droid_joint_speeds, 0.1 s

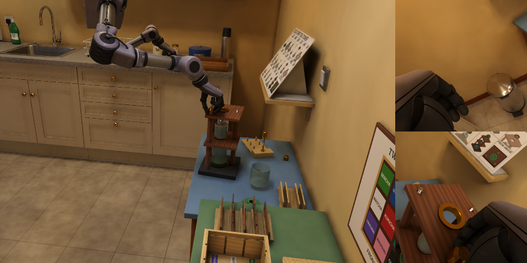R joints -19 62 108 51 -44 13, 431 -498 304, -1 0 -100, 99 13 -1, 18, tips 15 31 124, 22 64 125, 5 62 124, -12 42 56, -28 40 52. L joints -20 3 139 0 -80 0, 346 284 320, 2 5 -100, -100 2 -2, 31, tips 15 -24 125, 23 -70 125, 5 -69 125, -11 -40 66, -27 -37 59. Torso joints 700. Base. Camera 99 -1790 792, 19 89 -40, 98 -19 5

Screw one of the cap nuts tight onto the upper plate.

[0.41, -0.89, 0.15, -1.54, -1.29, 1.62, 0.97, 0.000, 0.000, 0.000, 0.000, 0.012, 0.003, 0.000, 0.000, 0.000, 0.000, 0.000, 0.000, 0.000, 0.000, 0.000, 0.00, 0.00, 0.00, 0.00, 0.00, 0.00, 0.68, 0.000, 0.000, 0.000, 0.000, 0.000, 0.000, 0.000, 0.000, 0.000, 0.000, 0.000, 0.000, 0.000, 0.000, 0.000, 0.000, 0.000, 0.000, 0.00]
